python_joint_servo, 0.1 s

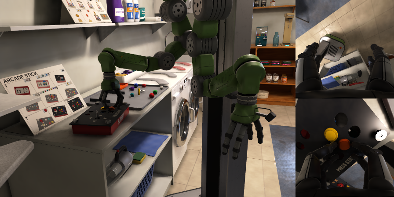R joints -8 -27 69 64 131 133 -54, 443 -146 75, 0 0 -100, -98 -22 0, 36, tips 19 -26 147, 18 25 147, -18 25 147, -18 -25 147. L joints 89 -27 27 119 105 165 -141, 86 439 75, 0 0 -100, 92 39 0, 126, tips 18 74 147, 18 -74 147, -18 -74 147, -18 74 147. Torso joints 806. Base. Camera 568 1067 477, -24 -93 -29, -96 27 -5
right.servo_j([-0.140, -0.473, 1.203, 1.109, 2.283, 2.326, -0.942])
right.gripper.move(0.036)
right.move_thumb(0.019, -0.026, 0.147)
right.move_index(0.018, 0.025, 0.147)
right.move_middle(-0.018, 0.025, 0.147)
right.move_ring(-0.018, -0.025, 0.147)
left.servo_j([1.551, -0.480, 0.463, 2.082, 1.828, 2.880, -2.469])
left.gripper.move(0.126)
left.move_thumb(0.018, 0.074, 0.147)
left.move_index(0.018, -0.074, 0.147)
left.move_middle(-0.018, -0.074, 0.147)
left.move_ring(-0.018, 0.074, 0.147)
torso.move(0.806)
base.move(0.000, 0.000, 0.000)

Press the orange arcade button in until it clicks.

right.servo_j([-0.152, -0.472, 1.208, 1.108, 2.276, 2.336, -0.936])
right.move_ring(-0.018, -0.026, 0.147)
